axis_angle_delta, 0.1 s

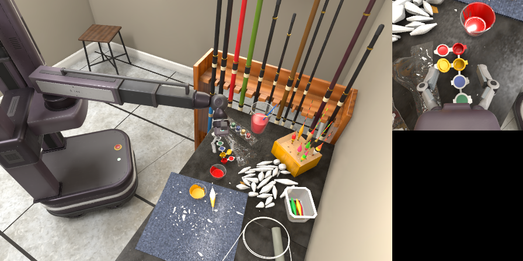R 695 -483 24, -11 -74 -67, -99 15 0, 61. Camera 428 -1068 841, 17 65 -74, 97 -26 -1

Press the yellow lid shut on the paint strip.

position: -0.6 0.0 0.9; rotation: -0.97 0.26 0.00 3.5
